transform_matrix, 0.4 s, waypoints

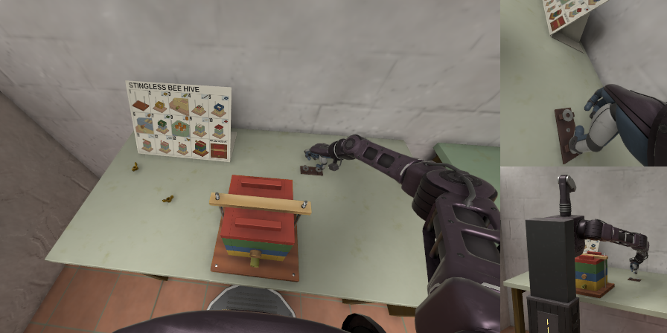R 610 -201 52, 3 3 -100, 74 68 4, 18, tips 13 17 90, 14 60 91, 5 37 62, -8 34 55, -18 33 50. Base. Camera 126 4 645, 60 5 -80, 8 -100 0
matrix: -0.677 0.735 0.026 0.610 0.736 0.677 0.030 -0.201 0.004 0.040 -0.999 0.052; gripper: 0.018; thumb: 0.013 0.017 0.090; index: 0.014 0.060 0.091; middle: 0.005 0.037 0.062; ring: -0.008 0.034 0.055; little: -0.018 0.033 0.050
base: 0.000 0.000 0.000

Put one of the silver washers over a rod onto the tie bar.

matrix: -0.678 0.735 0.031 0.614 0.735 0.677 0.029 -0.195 0.001 0.042 -0.999 0.045; gripper: 0.020; thumb: 0.013 0.017 0.091; index: 0.014 0.061 0.091
